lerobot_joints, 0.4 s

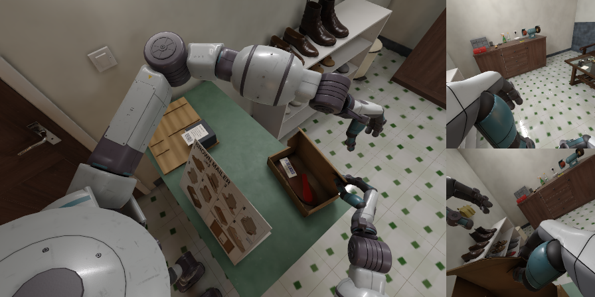R joints 56 42 -28 114 49 -41 78, 774 -101 989, 22 89 -40, 97 -24 2, 3, tips 23 46 152, 29 68 151, 6 72 152. L joints 138 31 -105 93 78 -46 72, 855 -51 1133, 2 -38 -92, -99 11 -7, 74, tips 22 -11 153, 30 -105 154, 6 -105 154. Torso joints 421. Base. Camera 306 -97 1735, 26 44 -86, 79 -61 -7
{"right_j1.pos": 55.7, "right_j2.pos": 42.1, "right_j3.pos": -27.8, "right_j4.pos": 113.8, "right_j5.pos": 49.0, "right_j6.pos": -40.7, "right_j7.pos": 78.4, "right_grip.pos": 2, "right_thumb_x.pos": 23.2, "right_thumb_y.pos": 46.4, "right_thumb_z.pos": 152.0, "right_index_x.pos": 28.9, "right_index_y.pos": 67.6, "right_index_z.pos": 151.4, "right_middle_x.pos": 6.0, "right_middle_y.pos": 72.0, "right_middle_z.pos": 152.2, "left_j1.pos": 137.8, "left_j2.pos": 30.9, "left_j3.pos": -105.0, "left_j4.pos": 93.1, "left_j5.pos": 78.2, "left_j6.pos": -45.6, "left_j7.pos": 72.4, "left_grip.pos": 62, "left_thumb_x.pos": 21.7, "left_thumb_y.pos": -10.8, "left_thumb_z.pos": 153.4, "left_index_x.pos": 30.2, "left_index_y.pos": -105.4, "left_index_z.pos": 154.2, "left_middle_x.pos": 5.6, "left_middle_y.pos": -105.5, "left_middle_z.pos": 154.3, "t1.pos": 420.8, "forward.pos": 0.0, "left.pos": 0.0, "turn_left.pos": 0.0}

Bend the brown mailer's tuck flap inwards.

{"right_j1.pos": 54.5, "right_j2.pos": 42.0, "right_j3.pos": -27.0, "right_j4.pos": 115.5, "right_j5.pos": 45.8, "right_j6.pos": -42.1, "right_j7.pos": 81.4, "right_grip.pos": 0, "right_thumb_x.pos": 30.2, "right_thumb_y.pos": 65.4, "right_thumb_z.pos": 145.0, "right_index_x.pos": 28.9, "right_index_y.pos": 56.5, "right_index_z.pos": 147.4, "right_middle_x.pos": 6.0, "right_middle_y.pos": 63.0, "right_middle_z.pos": 147.2, "left_j1.pos": 137.8, "left_j2.pos": 30.9, "left_j3.pos": -105.0, "left_j4.pos": 93.1, "left_j5.pos": 78.2, "left_j6.pos": -45.6, "left_j7.pos": 72.4, "left_grip.pos": 62, "left_thumb_x.pos": 21.8, "left_thumb_y.pos": -10.5, "left_thumb_z.pos": 153.5, "left_index_x.pos": 30.2, "left_index_y.pos": -106.4, "left_index_z.pos": 154.1, "left_middle_x.pos": 5.6, "left_middle_y.pos": -105.6, "left_middle_z.pos": 154.3, "t1.pos": 421.1, "forward.pos": 0.1, "left.pos": -0.1, "turn_left.pos": 0.0}
